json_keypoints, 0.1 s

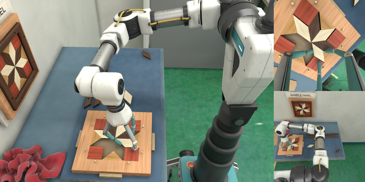R 405 114 42, -14 -2 -99, -98 -12 14, 50, tips 0 -31 199, 27 16 200, -27 16 199. Base. Camera 336 621 799, 4 -72 -70, -100 -4 -2
{"arm": {"points": [421.4, 116.4, 160.9, 439.2, 118.4, 37.1, 370.1, 110.2, 47.0], "thumb": [0.0, -31.5, 199.0], "index": [27.3, 15.7, 199.6], "middle": [-27.4, 15.9, 199.4]}, "base": [0.0, 0.0, 0.000]}

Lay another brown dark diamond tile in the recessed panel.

{"arm": {"points": [424.0, 117.2, 168.0, 441.9, 119.2, 44.2, 372.5, 111.0, 54.2], "thumb": [0.0, -31.0, 199.0], "index": [27.5, 15.7, 199.6], "middle": [-27.6, 16.1, 199.3]}, "base": [0.0, 0.1, 0.000]}
